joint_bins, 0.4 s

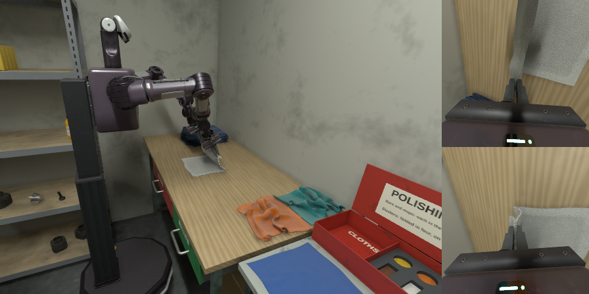R joints 99 14 -126 91 -51 -16 77, 561 -55 931, 41 -1 -91, -91 1 -41, 5. L joints 103 37 -126 103 -49 -18 62, 555 174 957, 41 0 -91, -91 0 -41, 4. Torso joints 818. Base. Camera -4 -1195 1441, 43 83 -34, 89 -45 3

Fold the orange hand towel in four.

119 130 126 144 129 100 137 0 111 140 129 146 138 94 125 4 129 128 128 128
